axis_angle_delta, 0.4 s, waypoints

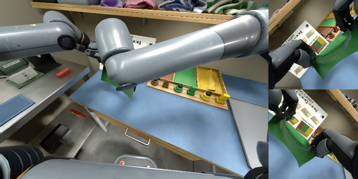R 435 42 1028, 5 -2 -100, 94 -33 5, 0, tips 16 45 120, 24 58 124, 6 58 125, -13 52 121. L 528 183 1027, 5 -6 -100, -77 63 -8, 0, tips 18 -48 119, 25 -61 125, 6 -59 124, -13 -54 121. Base. Head 5 49. Camera 128 7 1297, 66 5 -75, 8 -100 0

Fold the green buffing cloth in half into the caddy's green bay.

right position: 0.0 -0.1 0.0; rotation: 0.20 -0.98 0.07 0.3; thumb: 0.5 2.6 -1.4; index: -0.2 -2.2 -1.0; middle: 0.0 -1.2 -0.5; ring: 0.0 0.0 0.0
left position: 0.0 0.0 0.0; rotation: -0.42 -0.43 0.80 0.6; thumb: 0.4 -2.3 -1.3; index: -0.2 2.2 -0.9; middle: 0.0 1.0 -0.5; ring: 0.0 -0.1 0.0
base: 1.0 -0.1 -12.2
